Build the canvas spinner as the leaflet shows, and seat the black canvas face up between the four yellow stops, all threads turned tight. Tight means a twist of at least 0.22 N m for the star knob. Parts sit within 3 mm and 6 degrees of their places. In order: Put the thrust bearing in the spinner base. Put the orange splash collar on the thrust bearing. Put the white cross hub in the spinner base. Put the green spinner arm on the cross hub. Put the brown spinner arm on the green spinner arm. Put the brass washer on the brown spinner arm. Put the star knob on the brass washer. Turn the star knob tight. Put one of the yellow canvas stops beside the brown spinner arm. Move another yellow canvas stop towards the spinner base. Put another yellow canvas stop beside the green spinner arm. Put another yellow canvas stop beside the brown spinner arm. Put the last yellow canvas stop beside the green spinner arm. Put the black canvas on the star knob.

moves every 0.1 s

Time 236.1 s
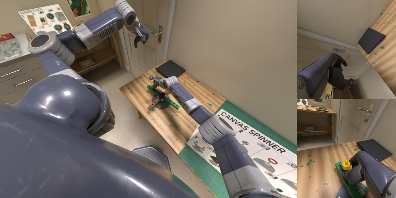C558 R509650372459591504508500600000t518541621i517551622m507545563r490543556l478542551e565596274 L488586407473591533424501435030t515484624i515423625m506456574r490460566l479461560e418551330 E534557

Rt499510497
R501501498
Ri501492497
Rt499508497
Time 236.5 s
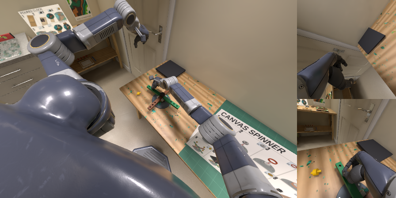C558 R509650372459591504508500600000t518542621i517552622m507545563r490543556l478542551e565596274 L488585407474591533424501435030t515484624i515423625m506456574r490460566l479461560e418551330 E534557

Rt497496503i499505503m499498512r500497510l501497509
hold
Rt497497503i499503503
Rt498500502i500500502r500500503
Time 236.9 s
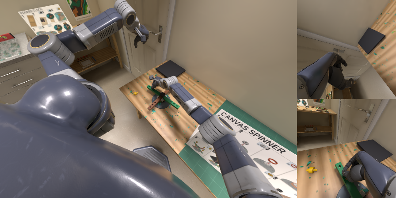C558 R509649372459591504508499600000t517542623i516557626m506543574r490540565l479538559e565596274 L488585407473591533424501435030t515484624i515423625m506456574r490460566l479461560e418551330 E534557

R500499499500500500500t497501501i500497500
R500500499t498499500i501495499
Rt499508497i502488496m500500498r500500498l500501499
Rt500516494i503481493m500500497r500500497l501500497
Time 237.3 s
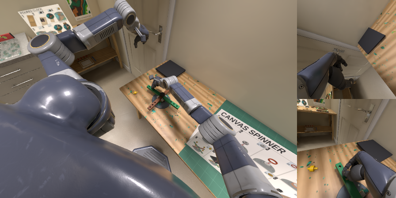C558 R509649372459591504508499600000t517542624i516553625m506543574r490540565l479539559e565596274 L488585407473591533424501435030t515484624i515423625m506456574r490460566l479461560e418551330 E534557

Rt501519492i504480491m500500497
Rm500500497r500500497l501500497
R500497498t500515493i503483492
R500490498t499502497i501497497m501500500r499500500l500501500
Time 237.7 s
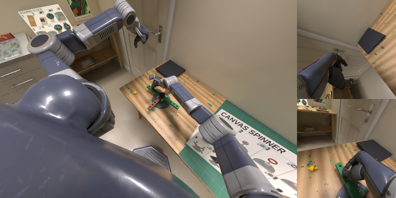C558 R509648372459591504508500600000t517543624i519552625m506543570r490540562l479539556e565596274 L488585407474591533424501435030t515484624i515423625m506456574r490460566l479461560e418551330 E534557

R501478499t499483500i499514500m500500503r500500502l500500502
R501463499t498475501i497523501m500500504
R504455496i498521501r500500502l500500502
R513455491500502500500i498512500r500500502l500500502e520488501
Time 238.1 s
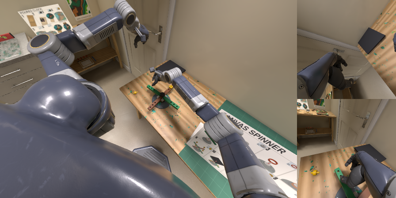C558 R511632371459591504509499600023t515520624i516574626m506543574r490540564l479539558e569593275 L488585407474591533424501435030t515484624i515423625m506456574r490460566l479461560e418551329 E534557

R524462485500504500500t500496500i499503500r500500502
R536475479500505500500
R544487474499506500500
R547494473499506500500t500501500i500499500e532511474
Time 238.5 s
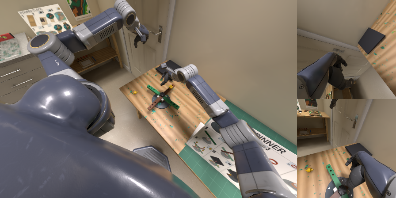C558 R527622362460591508518499598026t515518624i515575626m506543574r490540566l479539559e583594268 L488585407474591533424501435030t515484624i515423625m506456574r490460566l479461560e418551329 E534557

R547497473499506500500e530511472
R547498473499507500500i500499499e527512470
R547498473499507500500t500501500e523512469
R547498473500506500500i500499500e521511468
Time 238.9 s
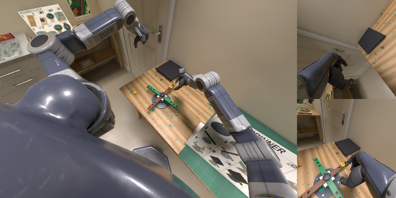C558 R548621351461591512528499596024t515519624i515574625m506543574r490540566l479539559e595599255 L488585407474591533424501435030t515484624i515423625m506456574r490460566l479461560e418551329 E534557

R547498473500506500500e519510467
R547498473499507500500e516508468
R547498473499507500500
R547498473499506500500
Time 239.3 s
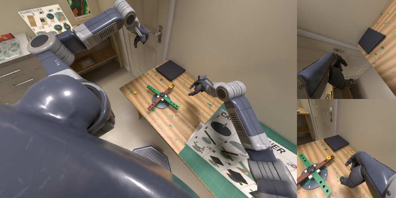C558 R568620340463591516538500593024t515520624i515574626m506543574r490540566l479539559e602604240 L488585407474591533424501435030t515484624i515423625m506456574r490460566l479461560e418551330 E534557

R547498474499506500500
R547498474500507499500e509504470
R546497473500507499500e508502471
R546497473499507500500e505502473
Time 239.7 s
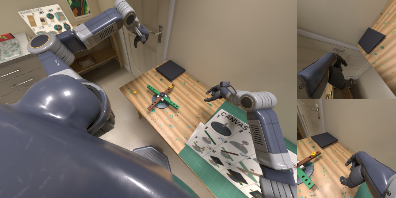C558 R589619328465592519548499588024t515520624i515574626m506543574r490540566l479539559e606606226 L488585407474591533424501435030t515484624i515423625m506456574r490460566l479461560e418551330 E534557

R546497473499507500500e503502474
R545498471500506500500e502502474
R544498469500506500500e501502474
R542497467499507500500e500501475
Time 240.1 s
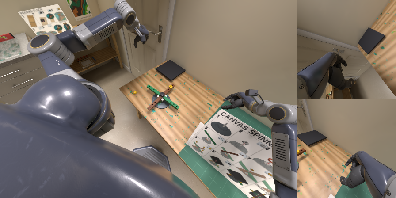C558 R609618316467592523556500583024t515520624i515574626m506543574r490540566l479539559e606608213 L488585407473591533424501435030t515484624i515423625m506456574r490460566l479461560e418551330 E534557

R540497466499507500500e498501475
R539497464500507499500e496502475
R538498462500507499500e496502476
R536498461500507500500e495501477
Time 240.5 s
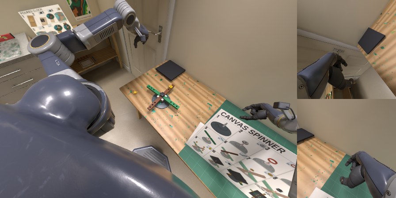C558 R627617300470592526565500576024t515520624i515574626m506543574r490540566l479539559e604609202 L488585407473591533424501435030t515484624i515423625m506456574r490460566l479461560e418551330 E534557

R535497460499506500500
R535497459499506500500
R536497460500507500500
R535498460500507500500e497497482
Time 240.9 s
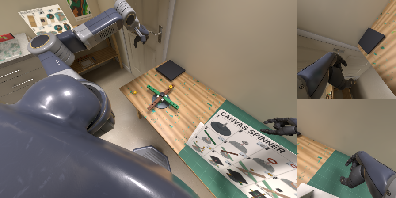C558 R642617282473592529573500569024t515520624i515574626m506543574r490540566l479539559e601609193 L488585407473591533424501435030t515484624i515423625m506456574r490460566l479461560e418551330 E534557

R535498460499507499500e499494483
R535497460500507499500e500494485
R535497460500506500500
R535497460500506500500
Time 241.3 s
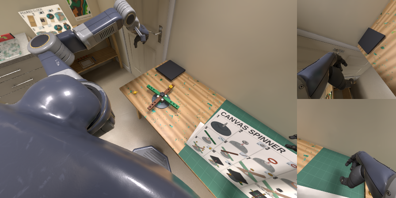C558 R658615265476592531579500561024t515520624i515574626m506543574r490540566l479539559e601607186 L488585407473591533424501435030t515484624i515423625m506456574r490460566l479461560e418551330 E534557

R535497460500507500500
R535497460499507500500
R534498460499507499500e505487490
R534498460500507499500e506486490
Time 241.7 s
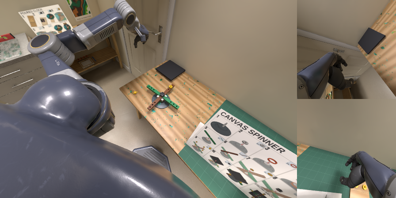C558 R674615247480592533585500553024t515520624i515574626m506543574r490540566l479539559e602603182 L488585407473591533424501435030t515484624i515423625m506456574r490460566l479461560e418551330 E534557

R534500461500507499500e507487493
R532506463500506500500
R528515467500506500500
R522527475500505499500
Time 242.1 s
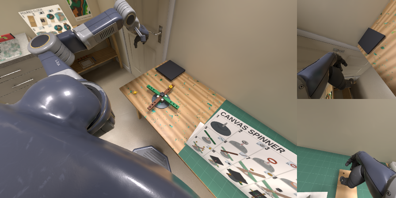C558 R688620232483592535590500545024t515520624i515574626m506543574r490540566l479539559e604598180 L488585407473591533424501435030t515484624i515423625m506456574r490460566l479461560e418551330 E534557

R514537484499503499500
R506542492
R501543497e493512505
R499543499e493511505
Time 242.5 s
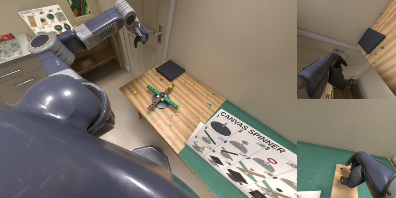C558 R691638229483592534590500543024t515520624i515574626m506543574r490540566l479539559e602602182 L488585407473591533424501435030t515484624i515423625m506456574r490460566l479461560e417551330 E534557

R499540499
R499534500
R499523500
R499510500
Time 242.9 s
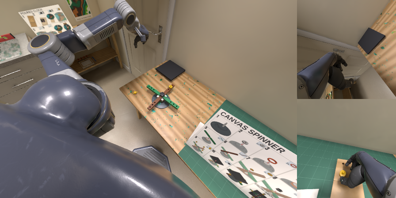C558 R691652229483592534590500543024t515520624i515574626m506543574r490540566l479539559e600606185 L488585407473591533424501435030t515484624i515423625m506456574r490460566l479461560e417551330 E534557

R499502499
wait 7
R499499500
hold
R499499500
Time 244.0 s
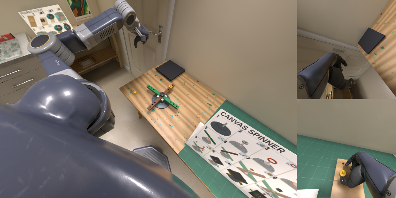C558 R691652229484593534590500543024t515520624i515574626m506543574r490540566l479539559e600606185 L488585407473591533424501435030t515484624i515423625m506456574r490460566l479461560e418551330 E534557

hold
hold
R499509500
R499518501
R499519501
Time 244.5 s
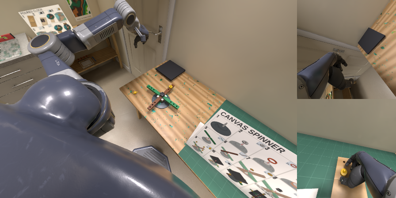C558 R691657230484593534590500543024t515520624i515574626m506543574r490540566l479539559e600607187 L488585407473591533424501435030t515484624i515423625m506456574r490460566l479461560e418551330 E534557

R499515501
R499508500500501500500
R499502499
hold
hold
